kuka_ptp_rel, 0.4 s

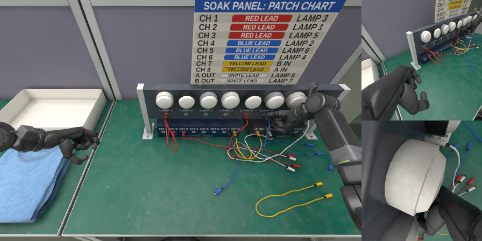R joints 38 40 -16 66 59 -77 103, 585 -380 941, 45 75 -49, 5 -56 -82, 1, tips 17 34 107, 18 56 109, 7 45 63, -10 43 56, -22 42 51. L joints 34 89 -49 120 106 -38 11, 349 278 1027, -20 -46 -86, -95 31 6, 13, tips 18 -27 107, 17 -67 108, 7 -44 74, -10 -40 66, -21 -39 59. Torso joints 393. Base. Head 0 47. Camera 69 0 1484, 68 0 -73, 0 -100 0

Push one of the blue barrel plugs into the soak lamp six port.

R: PTP_REL {A1 1.56, A2 -0.56, A3 -0.74, A4 -1.38, A5 -0.79, A6 -1.05, A7 1.08}
R: GRIP(0.2)
L: GRIP(13.3)
